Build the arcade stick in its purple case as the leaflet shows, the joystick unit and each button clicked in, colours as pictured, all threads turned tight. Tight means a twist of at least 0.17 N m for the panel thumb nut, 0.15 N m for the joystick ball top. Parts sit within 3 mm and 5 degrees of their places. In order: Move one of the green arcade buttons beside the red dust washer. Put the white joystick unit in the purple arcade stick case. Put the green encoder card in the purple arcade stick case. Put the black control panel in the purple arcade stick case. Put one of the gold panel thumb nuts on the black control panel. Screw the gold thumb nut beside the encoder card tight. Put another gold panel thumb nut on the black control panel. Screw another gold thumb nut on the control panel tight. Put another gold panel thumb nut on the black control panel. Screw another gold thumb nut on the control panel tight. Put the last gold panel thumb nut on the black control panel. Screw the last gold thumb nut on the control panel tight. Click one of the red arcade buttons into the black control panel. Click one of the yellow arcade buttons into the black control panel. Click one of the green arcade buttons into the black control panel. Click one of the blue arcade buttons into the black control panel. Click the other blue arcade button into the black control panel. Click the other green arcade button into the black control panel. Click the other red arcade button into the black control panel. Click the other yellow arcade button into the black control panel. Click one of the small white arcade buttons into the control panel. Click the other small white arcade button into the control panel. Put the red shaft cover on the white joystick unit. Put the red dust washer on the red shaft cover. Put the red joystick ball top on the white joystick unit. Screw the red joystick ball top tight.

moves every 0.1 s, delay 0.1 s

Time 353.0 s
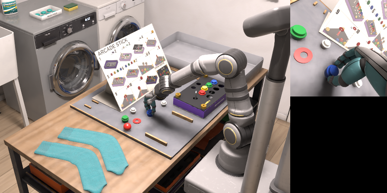C534 R510746591500600500449500586027t513520605i518559606m503559606e578654534

Rt500505500i500494500m500494500
Rt500505500i500494500m500494500
Rt500500499i500493500m500497500
Rt500505499i500496499m500498499
Rt501511497i500494498m500497498
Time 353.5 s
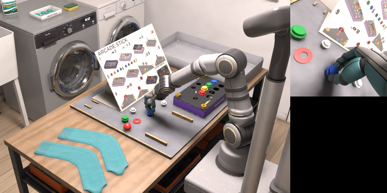C534 R510746591500600500449500586021t513520605i518554606m503554606e578654534

Rt501517496i500493497m500497498
hold
Ri499491497m501495498
Rt502513496i499489496
Rm500496499
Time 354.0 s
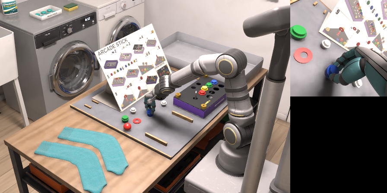C534 R510746591500600500449500586018t512523604i518555606m504553605e578654534

hold
hold
R501482501500501500500
R503464502500503500500
R509445504501506500500
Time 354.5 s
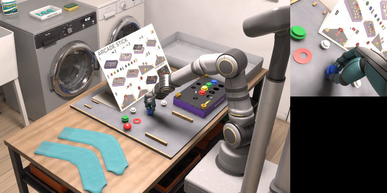C534 R510739592500600500451500587018t512523604i518554605m503553605e580653532

R516441505500507500500
R529444509500508500500
R541453512499509500500
R552464517500509500500
R559475519500509500500
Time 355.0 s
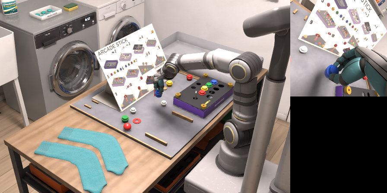C534 R524718595499600500462500592018t512523604i518554605m503553605e589650518

R563484520500509499500
R565491520499509499500
R565496521499509499500
R565500521500509500500
R565505521500509500500
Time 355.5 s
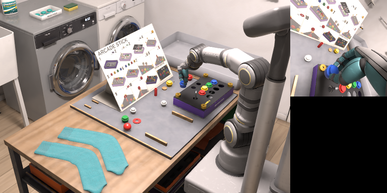C534 R552714604499600500474500597018t512523604i518554605m503553605e594650511

R564510521500509500500
R560521519500509499500
R553531517500509499500t503514496m501498499
R537539512500508499500
R521540507500506499500
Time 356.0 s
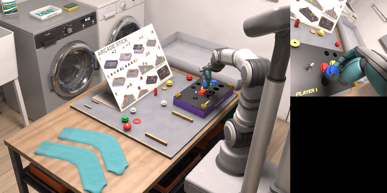C534 R577724612499600500488500599018t513523604i518554605m504553605e594650514

R508529503500504499500
R502515501
hold
hold
hold
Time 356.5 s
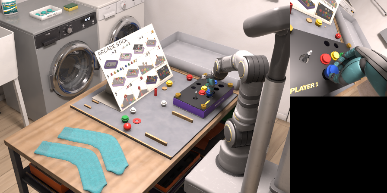C534 R579731613500600500491500600018t513523604i518554605m504553605e593650517

hold
hold
R499499501
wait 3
R500504500
R501508500
R501511501
R501511501
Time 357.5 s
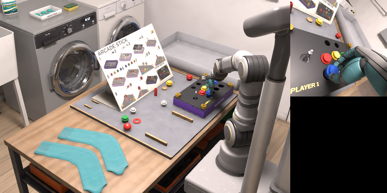C534 R579733613500600500491500600018t513523604i518554605m504553605e593650518

R500513501
R499515500
R499517500
R499516500
R500516500i499490497m500499501
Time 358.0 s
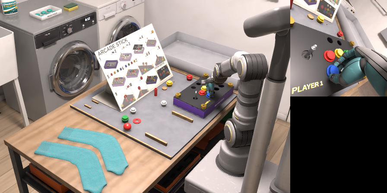C534 R579737613500600501491499600018t513522604i518554605m504552604e593650521

R500514500t501515497m500497500
R500506500
R500497500
R500496500
R500496500
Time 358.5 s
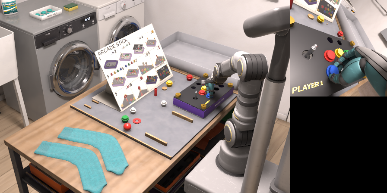C534 R579737613500600500491500600018t513523605i518554605m504552605e593650520

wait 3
Rt500507498i500495499m500498499
Rt500500499i500500501m500499500
Rt500499500i500501500m500501500
Rt500499500i500502500m500502500
Rt500498500i500502499m500503500
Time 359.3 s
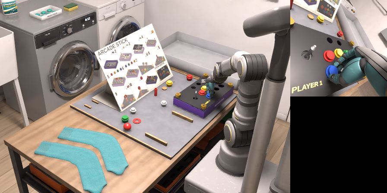C534 R579736613500600500491500600021t513521605i518555606m504553605e593650520

Rt500497500i500503500m500504500
Rt500495500i500505500m500507500
Rt500497500
hold
hold
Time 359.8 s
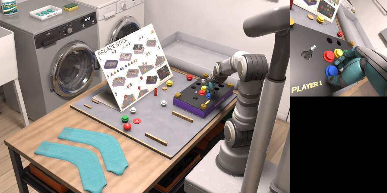C534 R579736613500600500491500600032t513517605i518561606m504561605e593650520

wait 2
R497485500
R492471498t500499500i500501500m500502500
R477463493t500497500i500503500m500503500
R462469487
R448478483t500498500
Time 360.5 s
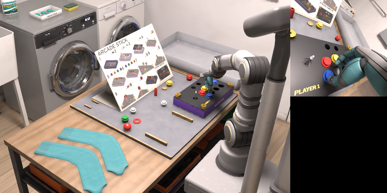C534 R573726611500600500491500600036t513515605i518563606m504564605e594650514

R443485481
R441491480
R441495480
R440498481
R440500481
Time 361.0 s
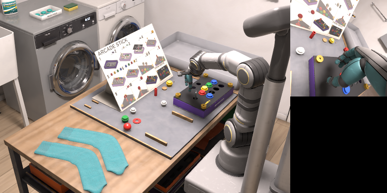C534 R547722602501600500491500600037t513515605i518564606m504564605e591650512

R440502481
R441503480
R441504480500499501500
R441505480
R441508480
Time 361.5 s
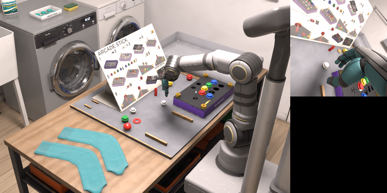C534 R521723592500600500490500600037t513515605i518564606m504564605e586651522

R441510480
R441512481e472514539
R442514481
R444518481
R446521482
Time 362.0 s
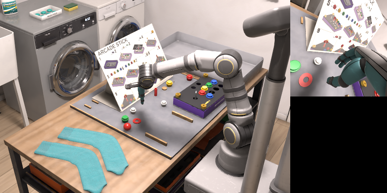C534 R495728584500600500491500600037t513515605i518564606m504564605e572657538

R455521485
R467518489
R482511494
hold
R499500500
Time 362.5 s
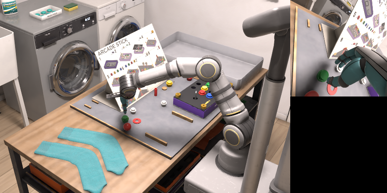C534 R481735579500600500490500600037t513515605i518564606m504564605e561664543

hold
hold
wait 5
R501504501
R501509501
R501516501
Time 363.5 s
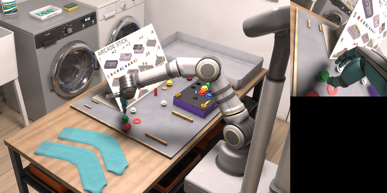C534 R482736579500600500490500600037t513515605i518564606m504564605e561665543

R501520501
R501520501
R501517500
R501513500
R500511500
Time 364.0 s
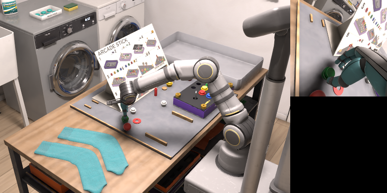C534 R482744579500600500490500600037t513515605i518564606m504564605e559666544

R500507501
hold
hold
R501500500t500504500i500496500m500497500
Rt500506500i500494500m500495500
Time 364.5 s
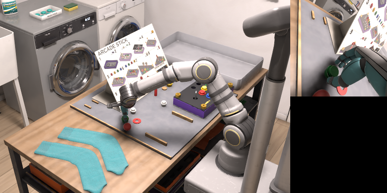C534 R482746579500600500490500600036t513515605i518564606m504564605e558667545

Rt500506500i500494500m500495500
Rt500506500i500494500m500495500
Rt500505500i500494500m500495500
Rt500505500i500494500m500495500
Rt500500499i500498500m500495500
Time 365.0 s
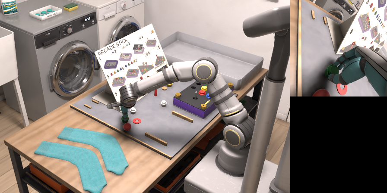C534 R482746579500600500490500600022t513522605i518556606m504556606e558667545

Rt500503499i500496499m500499500
Rt501509498i499494498m500498499
Rt501515496i499491497m500497498
Rt501516496i499490497m500496498
hold
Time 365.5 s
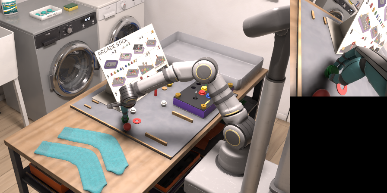C534 R482746579500600500490500600019t512523604i518555606m503554605e559667545

Rt502514496
Ri500489497
hold
hold
R501483501
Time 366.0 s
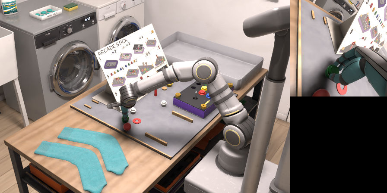C534 R482746579500600500490500600018t512524604i519555606m503554605e559667545

R504466502
R512451506e522483493
R522448510
R536454517500501500500
R546462520
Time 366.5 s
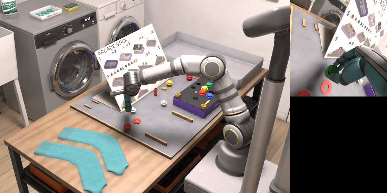C534 R489728582499600500490500600018t512524604i519555606m503554605e568660541

R554473523
R557481524500501499500
R558487526
R559491526500502499500
R560493527
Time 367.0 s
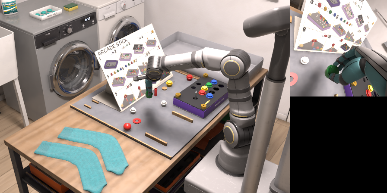C534 R513719593500600500492500600018t512524604i519555606m503554605e583652528

R560495526t503514496i498488496
R560496526500501500500
R560498526
R560499526500501500500
R560500526
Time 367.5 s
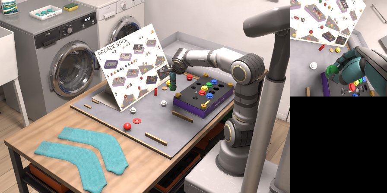C534 R543718605499600500494500600018t513524604i517555606m503554605e589650516

R560502526
R559503526500501499500
R559506526
R559508526500502499500
R558514526
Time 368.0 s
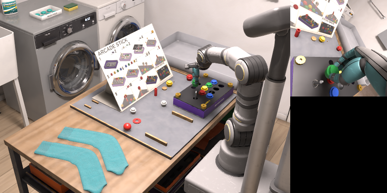C534 R569720616500600500495500600018t513524604i517555606m503554605e591650517

R554519524500501500500
R541527518
R526531512
R512524505
R504512502
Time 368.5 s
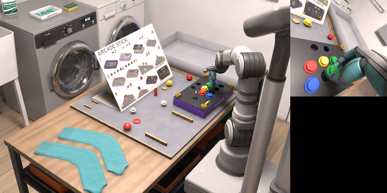C534 R583730623499600500496500600018t513524604i517555606m503554605e592651526

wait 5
R499500500
hold
hold
R499500501t501514496i500488496m500499500
hold
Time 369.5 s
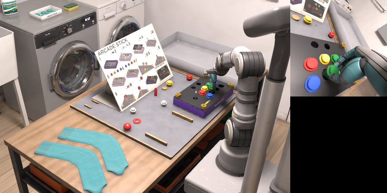C534 R583731622500600500496500600018t513524604i517555606m503554605e592651526

hold
R499504500
R500508500
R500511500
R500511501
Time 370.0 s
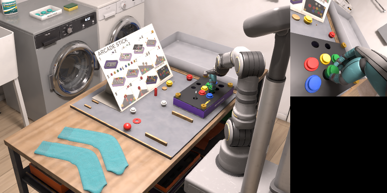C534 R583733622500600500496500600018t512524604i518555606m503554605e592651527

R499513500
R499515500
R499517500
R500516501
R500517500
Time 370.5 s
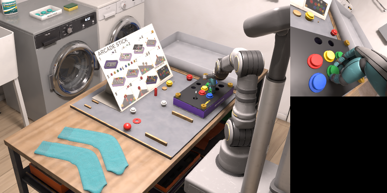C534 R583737623499600501496499600018t511523604i518554605m503553604e592651529

R500515500i499490497m500498499
R499506500
R499498500
R500496500
hold
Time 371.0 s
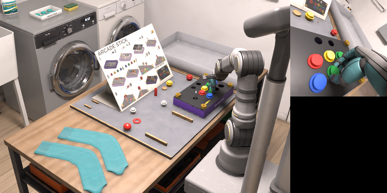C534 R583737622499600500496500600018t511523604i518554605m503553604e592651529

hold
hold
Rt501507499i500495499m500499500
Rt499500500i500501500m500500501
Rt500499500m500501500
Rt500499500i500502500m500502500
